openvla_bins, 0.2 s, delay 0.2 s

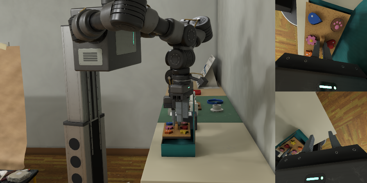R 161 89 1239, 4 98 18, -46 18 -87, 48. L 174 140 1545, 4 98 18, 99 -1 -13, 11. Base. Camera 534, -4 -98 -18

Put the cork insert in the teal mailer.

128 128 128 128 128 128 112 128 128 128 128 128 128 0 128 128 128
